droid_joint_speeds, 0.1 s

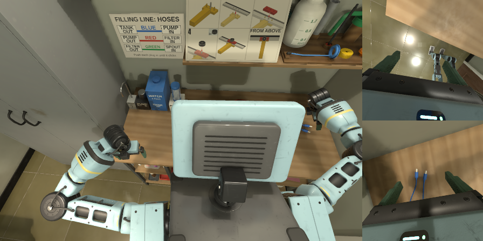R joints 128 66 -111 75 -107 92 -71, 506 -625 144, -7 -43 -90, -98 19 -1, 110. L joints 123 83 -76 131 -73 107 -129, 328 371 237, 0 0 -100, 0 -100 0, 110. Torso joints 434. Base. Camera 12 103 1030, 53 3 -85, -5 -100 -6

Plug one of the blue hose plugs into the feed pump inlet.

[0.02, 0.01, -0.01, 0.01, -0.05, 0.00, -0.05, 0.00, 0.00, 0.00, 0.00, 0.00, 0.00, 0.00, 0.00, 0.00, 0.000, 0.000, 0.000, 0.00]
